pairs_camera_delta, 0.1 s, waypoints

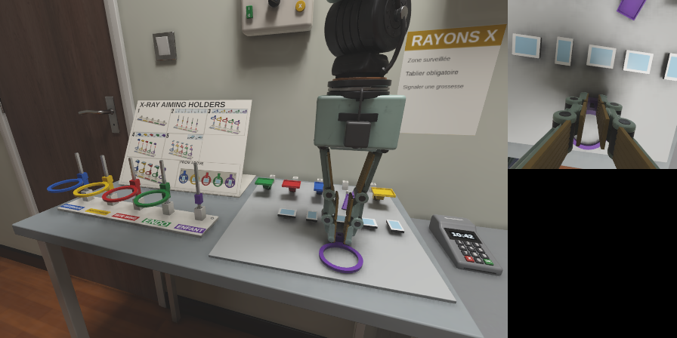R 163 112 438, 1 95 31, 96 8 -26, 15. Camera 284, -1 -95 -31

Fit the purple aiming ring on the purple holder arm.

position x=-11 y=-17 z=-2 rotation rx=+0.2 ry=+0.0 rz=+0.0 grip=-15
